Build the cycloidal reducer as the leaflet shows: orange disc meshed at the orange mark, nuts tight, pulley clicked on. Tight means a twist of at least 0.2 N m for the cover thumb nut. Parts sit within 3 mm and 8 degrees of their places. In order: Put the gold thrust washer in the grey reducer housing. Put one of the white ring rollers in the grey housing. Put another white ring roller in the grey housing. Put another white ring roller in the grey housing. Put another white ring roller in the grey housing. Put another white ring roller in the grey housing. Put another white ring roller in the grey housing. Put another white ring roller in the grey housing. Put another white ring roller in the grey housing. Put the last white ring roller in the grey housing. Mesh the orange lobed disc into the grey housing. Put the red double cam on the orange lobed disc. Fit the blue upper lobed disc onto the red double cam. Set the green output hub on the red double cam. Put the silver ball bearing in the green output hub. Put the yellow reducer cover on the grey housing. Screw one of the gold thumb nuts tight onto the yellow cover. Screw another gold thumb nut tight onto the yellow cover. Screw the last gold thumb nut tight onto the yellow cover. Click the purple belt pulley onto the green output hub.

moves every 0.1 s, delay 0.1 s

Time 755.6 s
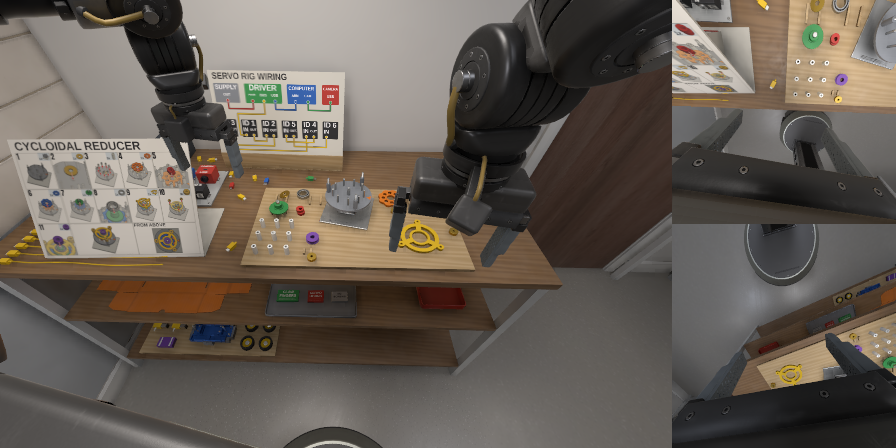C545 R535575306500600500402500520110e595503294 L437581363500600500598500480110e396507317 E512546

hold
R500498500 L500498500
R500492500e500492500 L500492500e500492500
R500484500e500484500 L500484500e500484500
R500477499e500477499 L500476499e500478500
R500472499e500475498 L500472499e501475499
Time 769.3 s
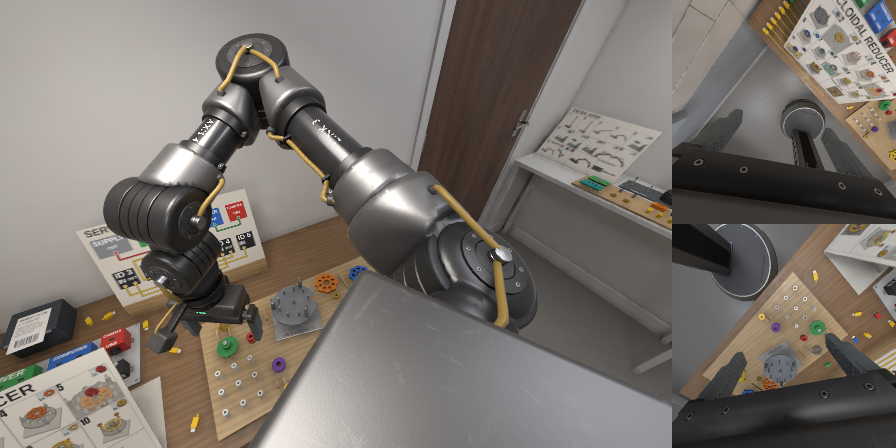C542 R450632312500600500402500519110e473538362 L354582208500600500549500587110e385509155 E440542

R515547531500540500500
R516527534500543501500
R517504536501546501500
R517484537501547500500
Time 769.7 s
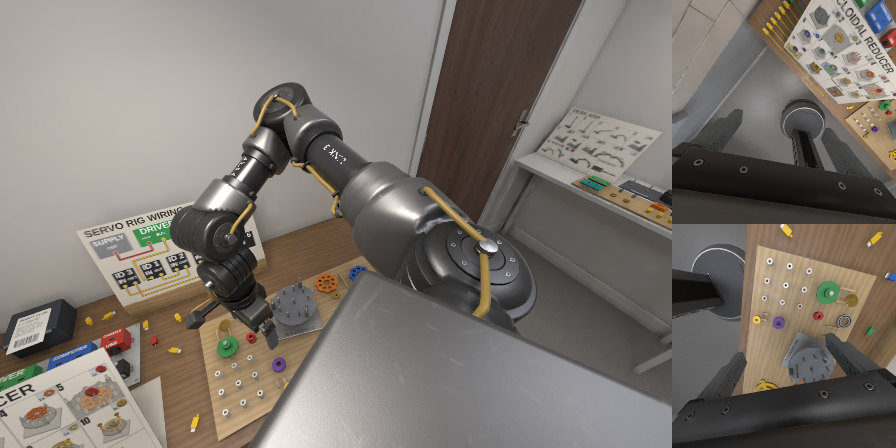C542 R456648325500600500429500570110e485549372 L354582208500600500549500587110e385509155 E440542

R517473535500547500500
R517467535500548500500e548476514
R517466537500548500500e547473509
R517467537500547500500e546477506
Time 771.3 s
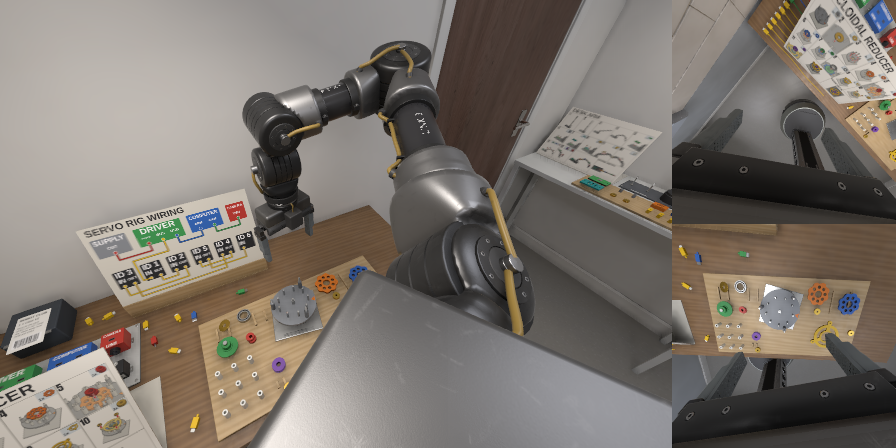C542 R471619360500600500571500571110e526534380 L354582208500600500549500587110e385509155 E440542

R500518500e498516500 L500517500e500517500
R500522500e499522500 L500522500e500522500
R500521500e499522500 L500522500e500522500
R500517500e500518499 L500517500e501518500
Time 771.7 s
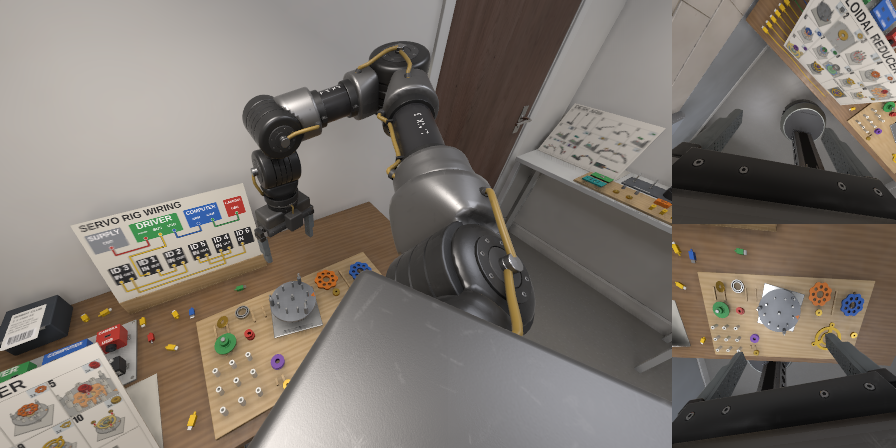C542 R472620360500600500571500571110e526534380 L354583208500600500549500587110e385509155 E440542

Re500510499 Le501510500
hold
hold
hold
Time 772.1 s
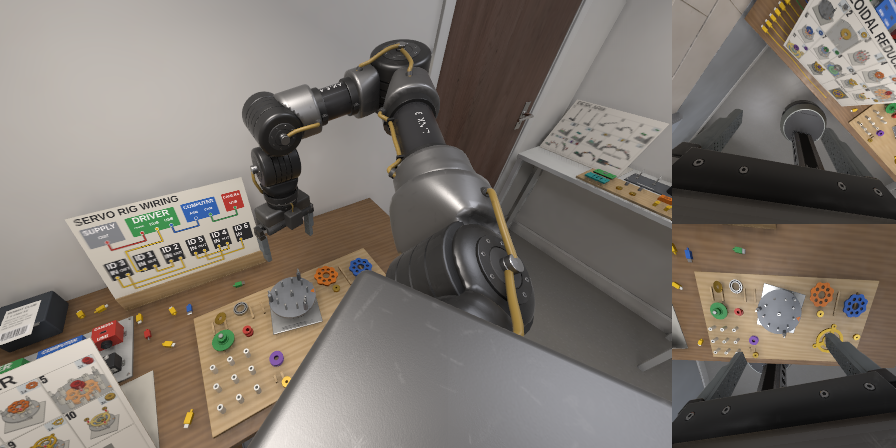C542 R471619360500600500571500571110e526534380 L354582208500600500549500587110e385509155 E440542

L500501500
hold
R499496500500499499497
R497489499500498499500e495486496
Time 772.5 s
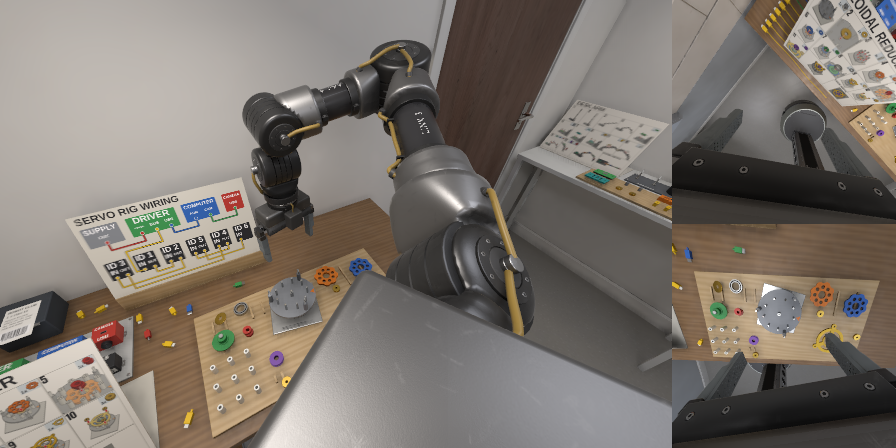C542 R471619360500600500570500571110e526534380 L354582208500600500549500587110e385509155 E440542

R487495497501492498480e481483495
R473514495502483496500e456491494
R463531493502476494461
R456540493502473494500
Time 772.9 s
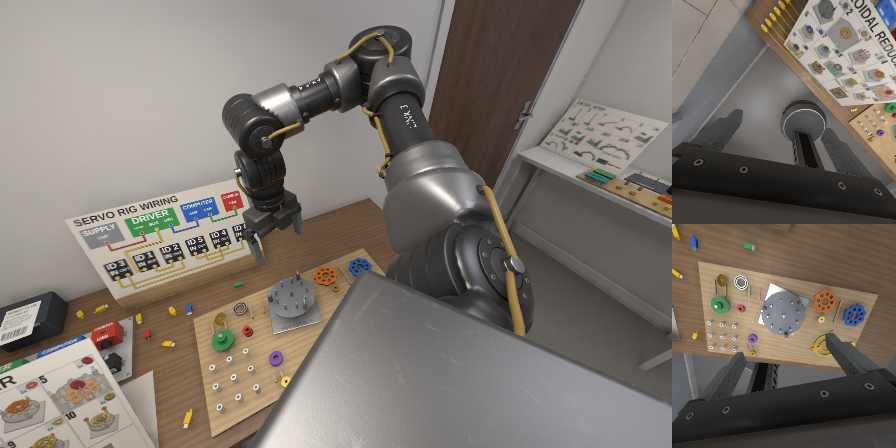C542 R462623358505600502554496584102e510530377 L354582208500600500549500587110e384509155 E440542

R456543493501472494460
R457544492500472493467
R459543492500473493476
R459544492500473493500e438525471
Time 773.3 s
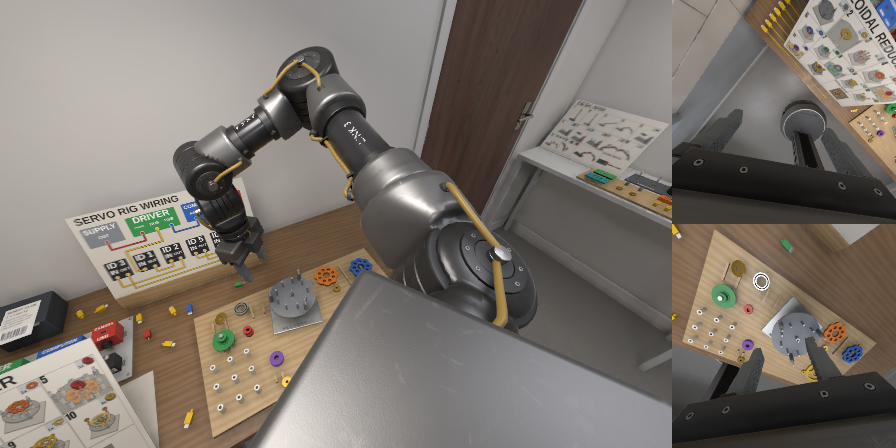C542 R445640355514599506518492598049e483539369 L354582208500600500549500587110e385509155 E440542

R459545492499473493500e444533469
R459546493499474493500e448539466
R459547493498475493500e451545461 Le500499501
R459546493497475493500e453549455
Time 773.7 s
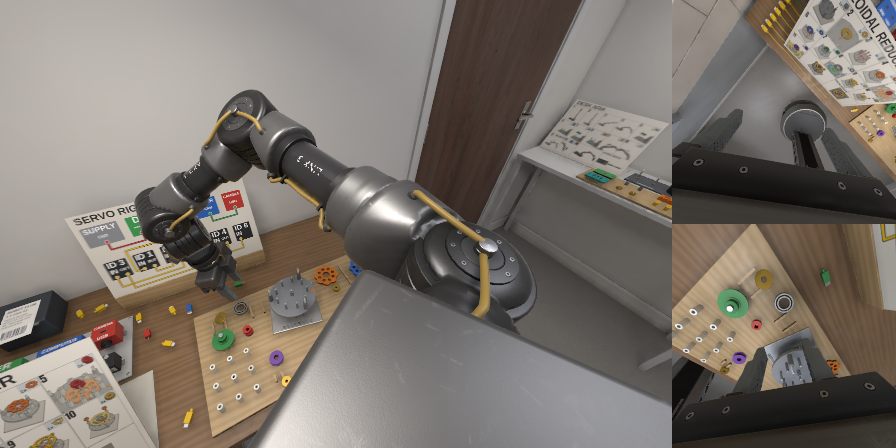C542 R428658352521597510481494598049e461554355 L354582208500600500549500587110e385509155 E440542

R463545493497476493500e458550449
R468541494498479493500e465550443
R477534495499485495500e475545450
R487525497499492498500e488534467
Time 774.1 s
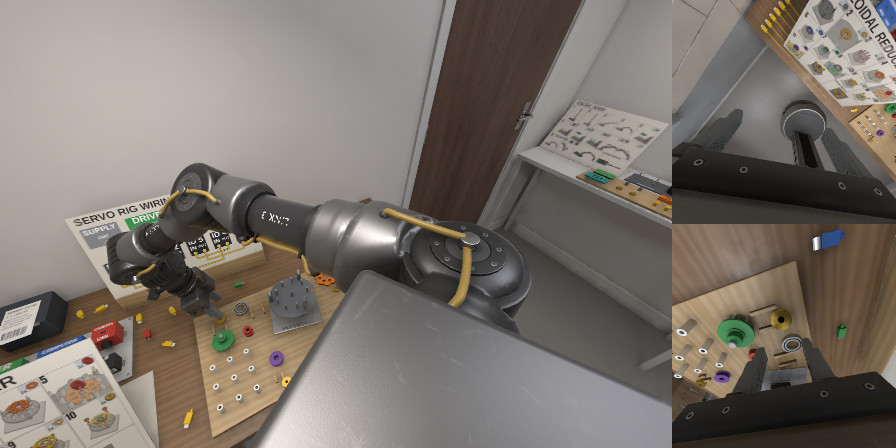C542 R415675349528595513454501589049e447574333 L354582208500600500549500587110e385509155 E440542

R496515500500497500500e497520485
R500507502
hold
hold
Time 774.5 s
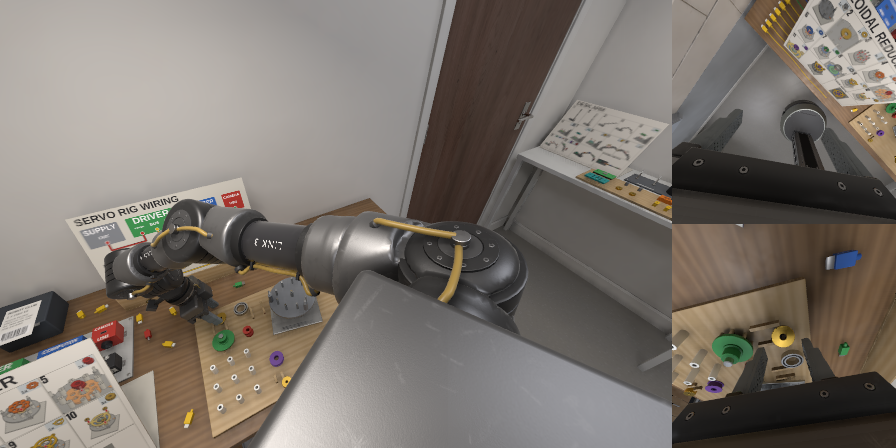C542 R414679349527595514451501587049e446579328 L354582208500600500549500587110e385509155 E440542

hold
R499504500500500499500
R499508500499500498500
R500513499498500498500
